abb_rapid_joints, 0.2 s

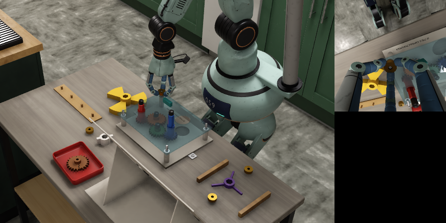R joints 12 -1 141 4 29 -55, 255 -60 69, -1 0 -100, 78 63 -1, 20, tips 0 -18 146, 16 8 146, -15 10 146. Torso joints 165. Base. Camera 1171 1030 1115, -51 -59 -63, -77 64 2
MoveAbsJ [12.2,-1.0,141.4,4.5,29.2,-54.8], vmax, fine, tool0;
g_MoveTo 20.5;
Set_thumb [0.0,-18.3,146.0];
Set_index [16.2,8.1,145.8];
Set_middle [-15.3,9.9,146.1];
Set_torso [165.2];
Set_base [0.0,0.0,0.0];

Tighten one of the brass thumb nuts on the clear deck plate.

MoveAbsJ [12.4,-1.0,141.4,5.1,29.2,-26.2], vmax, fine, tool0;
g_MoveTo 5.7;
Set_thumb [0.0,-2.2,137.7];
Set_index [-5.6,-1.2,133.9];
Set_middle [3.5,-3.3,133.7];
Set_base [-0.1,-0.1,0.0];
